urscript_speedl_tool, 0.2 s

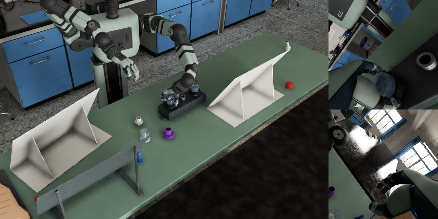R -138 790 1204, 26 94 -21, 72 -33 -61, 29, tips 12 18 104, 20 60 105, 5 60 105, -8 34 56. L 31 1025 1339, -1 100 -1, 80 0 -60, 51, tips 12 -8 104, 19 -72 105, 5 -71 105, -9 -36 47. Base. Camera 1097, 0 62 78, 100 0 0

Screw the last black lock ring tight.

speedl(in_tool([0.000, 0.000, 0.000, 0.00, 0.00, 0.00]), a=5) # right
rq_move(163) # right
set_thumb([0.000, 0.000, 0.000]) # right
set_index([0.000, 0.000, 0.000]) # right
set_middle([0.000, 0.000, 0.000]) # right
set_ring([0.000, 0.000, 0.000]) # right
speedl(in_tool([0.003, 0.004, 0.000, -0.03, 0.01, -0.09]), a=5) # left
rq_move(143) # left
set_thumb([0.000, 0.026, 0.009]) # left
set_index([0.003, -0.017, 0.005]) # left
set_middle([0.003, -0.016, 0.005]) # left
set_ring([0.000, 0.000, 0.000]) # left
set_base([0.000, 0.000, 0.00])
